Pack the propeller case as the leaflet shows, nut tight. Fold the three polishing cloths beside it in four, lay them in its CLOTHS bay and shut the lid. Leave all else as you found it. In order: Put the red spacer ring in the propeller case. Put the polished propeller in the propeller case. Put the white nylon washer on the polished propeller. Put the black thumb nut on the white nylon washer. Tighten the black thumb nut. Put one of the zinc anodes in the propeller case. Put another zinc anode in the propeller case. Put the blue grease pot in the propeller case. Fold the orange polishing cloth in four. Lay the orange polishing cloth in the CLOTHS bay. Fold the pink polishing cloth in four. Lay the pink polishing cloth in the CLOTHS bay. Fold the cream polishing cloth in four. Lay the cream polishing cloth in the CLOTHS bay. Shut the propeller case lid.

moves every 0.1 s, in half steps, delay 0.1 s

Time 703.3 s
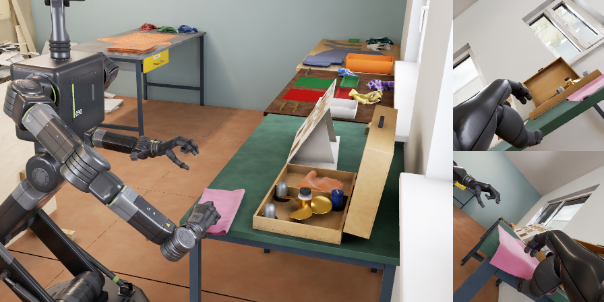C521 R489690585534566567518425564050t515514624i524579625m506579625r490540566l478539560e413629543 L470679683579547461458588521060t515491624i524416625m506416626r490459566l479461560e350668733

hold
L501500502
hold
R500496500t500502500i500499500
R500486500499498503500t500506500i500497500m500498500r500500499l501500499
R499476498t500503500i500498500r500501500l501500500
R499474498t500504500i500495500m500496500r500500501
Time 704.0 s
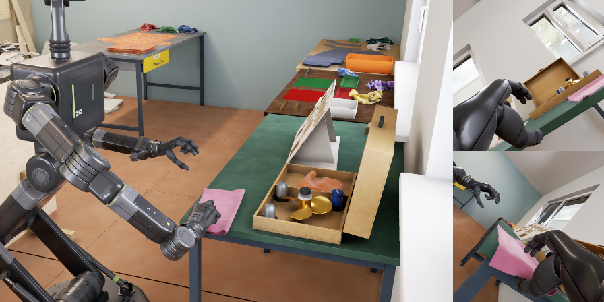C521 R489690585533566567518426564048t515516624i524578625m506579625r490540566l478539560e413628543 L470679683579547461458588521060t515491624i524416625m506416626r490459566l479461560e350668732

R500476500t500504500i500495500m500496500r500500501
R503478501i500495500m500496500
R503482503t500504500i500495500m500496500
R502490506t500504500i500495500m500496500
R502494506t500504500i500495500m500496500
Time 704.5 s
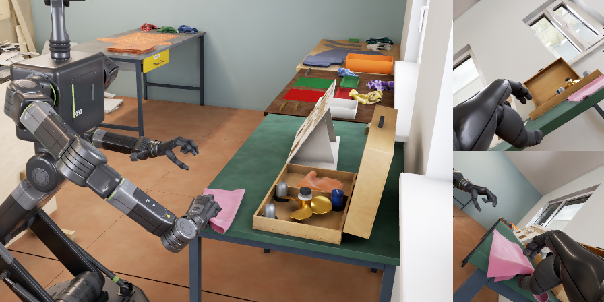C521 R489684585533567567518426565036t515522624i524571625m506573625r490540566l479539560e412624540 L470679683579547461458588521060t515491624i524416625m506416626r490459566l479461560e350668732

R501498502t500504500i500495500m500496500
Rt500504500i500495500m500495500
R499504496t500504500i500495500
R499504496t500505500i500495500m500492500
R499506496t499505500i500495500m500496500
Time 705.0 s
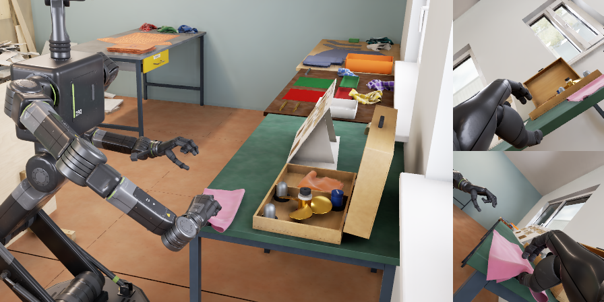C521 R489684585533567567518426565023t516527625i524563625m506566625r490540566l479539560e412624540 L470679683579547461458588521060t515491624i524416625m506416626r490459566l479461560e350668732

R500504496t499505500i500495500m500496500
R500504496t500505500i500495500m500495500
R499504498t500505500i500495500
Rt500505500i500495500m500495500
Rt500505500i500494500m500495500
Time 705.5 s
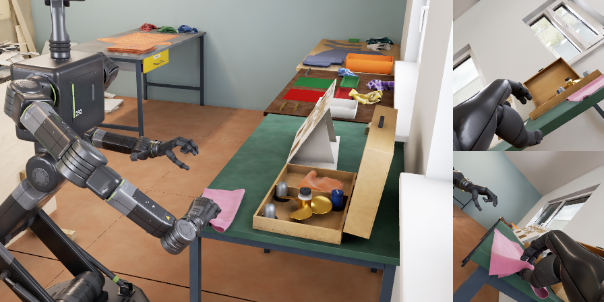C521 R489685584533567567518426565008t515534625i524556626m506559625r490540566l479539560e412625540 L470679683579547461458588521060t515491624i524416625m506416626r490459566l479461560e350668732

Rt500505500i500494500m500495500
Rt500506500i500494499m500495500
Rt500508499i499494498m500495500
Rt500506499m500494499
Rt500504498i499497499m500493499
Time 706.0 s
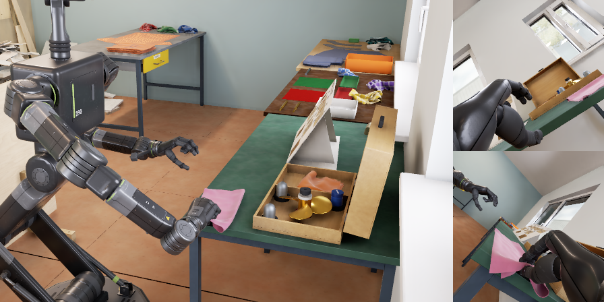C521 R489685584533567567518426565001t515537626i525551626m507554626r490540566l479539560e412625540 L470679683579547461458588521060t515491624i524416625m506416626r490459566l479461560e350668732

Rt501510497i498495499m499496498r500500499l500500499
Rt501516495i497492497m499495496r500500497l500500498
Rt502522493i496490496m499493495l501500497
Rr500500497
Rr500500497l501501497
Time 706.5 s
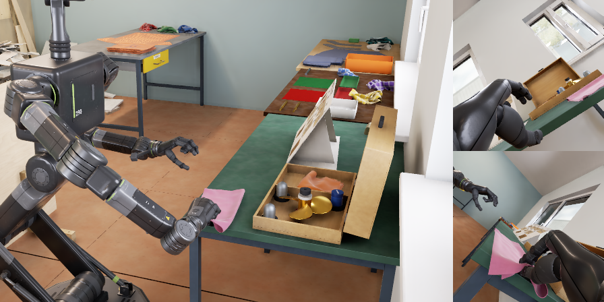C521 R489685584533567567518426565000t514536626i524549625m507552626r490540564l479539558e412625540 L470679683579547461458588521060t515491624i524416625m506416626r490459566l479461560e350668732

Rr500500497
Rr500500497l500500498
Rr500500497l500500498
Rl500500498
Rr500501497l500501498
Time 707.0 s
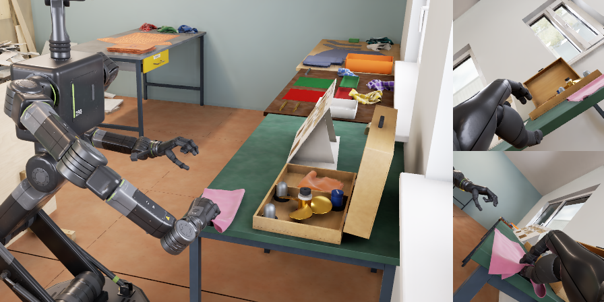C521 R489685584533567567518426565000t514536626i523550625m507552626r490540560l479539555e412625540 L470679683579547461458588521060t515491624i524416625m506416626r490459566l479461560e350668732

Rl500501498
hold
Rr500501499l500501499
Rl500501499
R501492504498500501500r500501499
R501486508496500501500r499501499l500501499
R503480514493498503500
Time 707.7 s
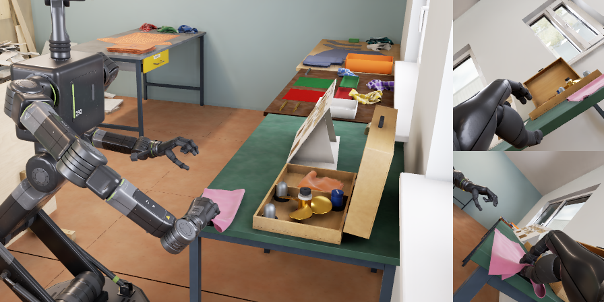C521 R489685584532567567519426565000t514536626i523550625m507552626r490542556l478541551e412625540 L470679683579547461458588521060t515491624i524416625m506416626r490459566l479461560e350668732

R505476517491496504500r499502499
R507472519491496504500
R505472519491498504500r500501500
R504474522490498506500
R505474524490496506500
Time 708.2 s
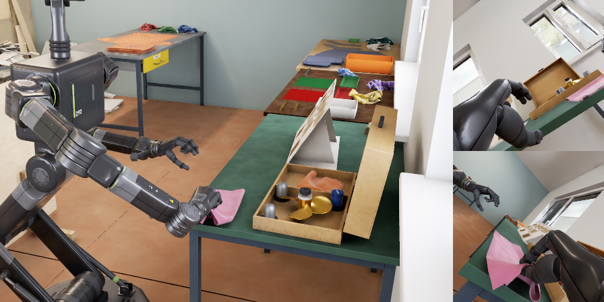C521 R490679589529573562519432571000t514536626i523550625m507552626r490543556l478542551e413617538 L470679683579547461458588521060t515491624i524416625m506416626r490459566l479461560e350668732

R506476526487496505500
R508476525485496506500
R508476525483498507500e507468502
R508476525485498506500e505472502
R506478526483498507500e509468505
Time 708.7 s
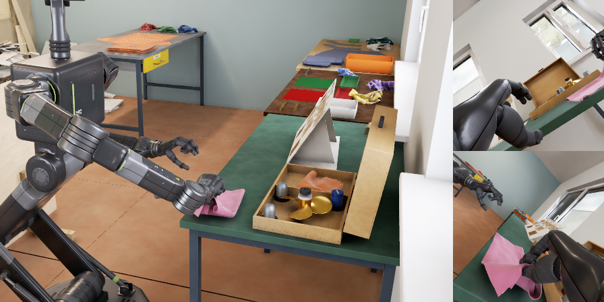C521 R491674594523582553521443579000t514536626i523550625m507551626r490543556l478542551e415608538 L470679683579547461458588521060t515491624i524416625m506416626r490459566l479461560e350668732

R506480526483496507500m498493496e513466510
R508480527481498507500e517460515
R507482529480498508500e518460519
R508482531477498507500e516462519 L500498500
R509484533475498508500e518466523
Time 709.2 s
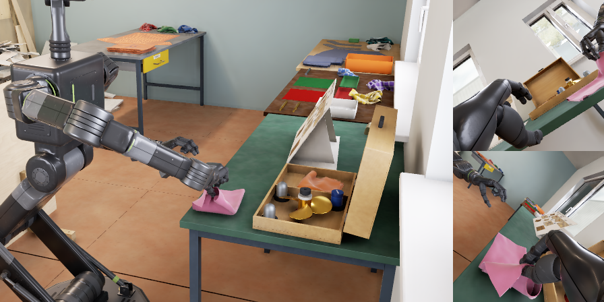C521 R492670601516590540522457588000t514536626i523550625m506551625r490543556l478542551e418599541 L470679683579547461458588521060t515491624i524416625m506416626r490459566l479461560e350668732

R508484531475498508500e524466529
R508484531477498507500e523464532
R508486531475498508500e522466534
R508488531476498510500e522468539
R509490533476500510500e526472544
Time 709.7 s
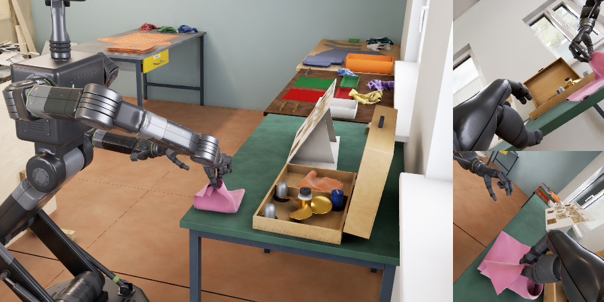C521 R494666608509598520522478595000t513536626i523549625m506551625r490543556l478542551e423591548 L470679683579547461458588521060t515491624i524416625m506416626r490459566l479461560e350668732

R508496531475500508500e524476544
R508502531477500507500e525482546
R508504531477500507500e524484549
R508510531477500507500e526490554
R508510531475500508500e525492557
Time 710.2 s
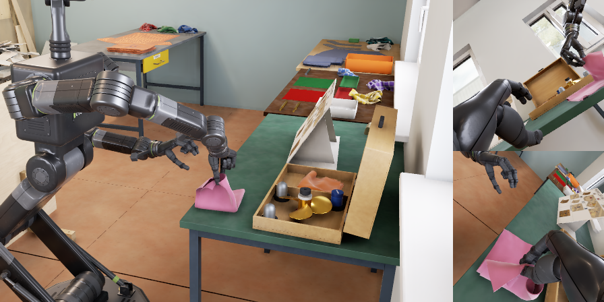C521 R496667614503600502523498597000t513536626i523549625m506551625r490543556l478542551e429585559 L470679683579547461458588520060t515491624i524416625m506416626r490459566l479461560e350668732

R508508531477500507500e525498557
R506512532477500507500e521506552
R507506529479500506500e519504553
R506508526481500505500e517508549
R505506519484500504500e512506541
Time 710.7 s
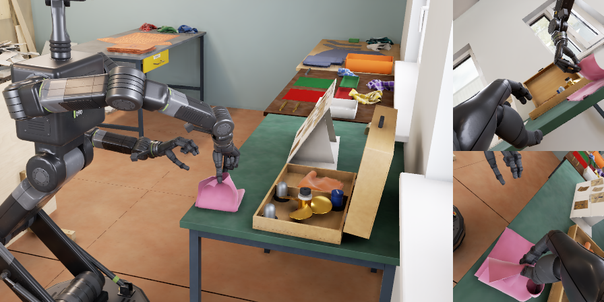C521 R498669621496598482523519596000t513536626i523549625m506551625r490543556l478542551e435585573 L470679683579547461458588520060t515491624i524416625m506416626r490459566l479461560e350668732

R501506514488500503500e512510530
R500500506i498492497e507502517
R499500503498500501500
hold
hold
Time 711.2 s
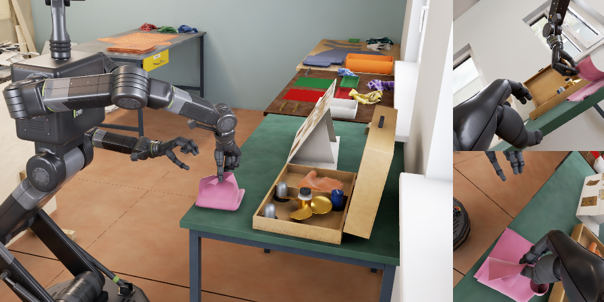C521 R498670625494596473522528594000t513537626i524549625m506551625r490543556l478542551e437586579 L470679683579547461458588520060t515491624i524416625m506416626r490459566l479461560e350668732

hold
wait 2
R500500496
hold
hold
R499498498
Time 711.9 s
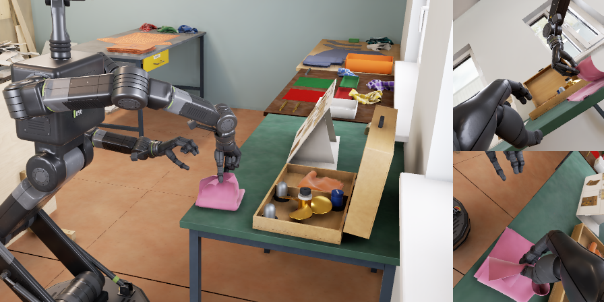C521 R498671624494596473522528594000t513537626i524550625m506551625r490543556l478542551e437587579 L470679683579547461458588520060t515491624i524416625m506416626r490459566l479461560e350668732

hold
hold
hold
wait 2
Re499516486
Re499532475
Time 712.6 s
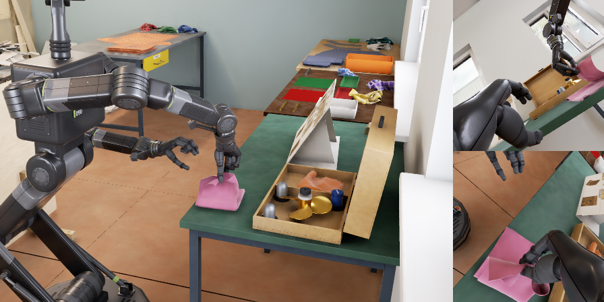C521 R498671624494596473522528594000t513537626i524550625m506551625r490543556l478542551e437587579 L470679683579547461458588520060t515491624i524416625m506416626r490459566l479461560e350668732

Re498538473
Re500540478
Re498542479
R499500498e496546480
Re495548483
